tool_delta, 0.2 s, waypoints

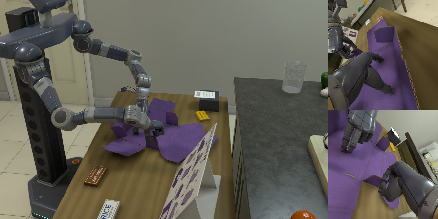R -43 953 1370, 17 98 -1, 58 -9 81, 0, tips 18 37 106, 20 51 107, 7 43 68, -10 40 61, -21 40 55. L -133 993 1545, 2 100 -3, 14 3 99, 96, tips 15 10 124, 24 -102 125, 6 -101 125, -10 -40 66, -21 -39 59. Base. Camera 1008, 0 50 87, 100 0 0

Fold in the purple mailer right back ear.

R500500501500500500500t501505497i501495497m500500499r500500497l500500499 L501503517497501500498t500496501i500501500m500496502r500500499l500500500 B500500500
